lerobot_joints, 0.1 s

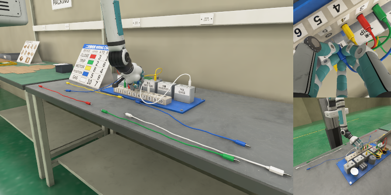R joints 15 66 105 -34 -49 9, 687 -53 92, 80 23 -55, 54 11 83, 14, tips 0 -22 144, 12 -4 147, 8 9 145, -7 8 145, -9 -4 147. Torso joints 851. Camera -80 -672 302, 77 57 -29, 59 -80 2
{"j1.pos": 14.7, "j2.pos": 66.1, "j3.pos": 105.1, "j4.pos": -34.2, "j5.pos": -49.0, "j6.pos": 8.5, "grip.pos": 9, "thumb_x.pos": 0.0, "thumb_y.pos": -22.0, "thumb_z.pos": 144.1, "index_x.pos": 11.9, "index_y.pos": -4.5, "index_z.pos": 146.9, "middle_x.pos": 7.8, "middle_y.pos": 9.3, "middle_z.pos": 145.0, "ring_x.pos": -6.9, "ring_y.pos": 8.2, "ring_z.pos": 145.0, "little_x.pos": -9.4, "little_y.pos": -3.7, "little_z.pos": 146.5, "t1.pos": 851.5}

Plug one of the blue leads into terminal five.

{"j1.pos": 14.7, "j2.pos": 66.3, "j3.pos": 104.9, "j4.pos": -34.0, "j5.pos": -49.1, "j6.pos": 8.0, "grip.pos": 8, "thumb_x.pos": 0.0, "thumb_y.pos": -2.2, "thumb_z.pos": 131.7, "index_x.pos": -22.1, "index_y.pos": 7.0, "index_z.pos": 118.3, "middle_x.pos": -12.2, "middle_y.pos": -16.5, "middle_z.pos": 119.4, "ring_x.pos": 12.4, "ring_y.pos": -17.1, "ring_z.pos": 119.2, "little_x.pos": 23.7, "little_y.pos": 7.8, "little_z.pos": 117.3, "t1.pos": 851.4}
